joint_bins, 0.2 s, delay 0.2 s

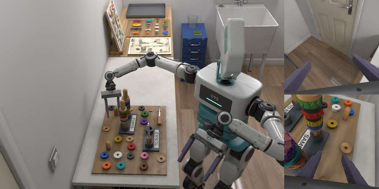R joints 88 85 -100 67 -47 71 -84, 454 -532 68, 34 50 -80, 83 -56 0, 62. L joints 98 48 -71 117 -116 92 64, 556 200 304, 72 0 -69, 0 -100 0, 128. Torso joints 365. Base. Camera 1204 662 1335, -50 -60 -62, -75 66 -4

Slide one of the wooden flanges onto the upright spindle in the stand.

136 103 117 106 125 130 134 123 129 127 129 127 129 129 128 255 126 128 128 128
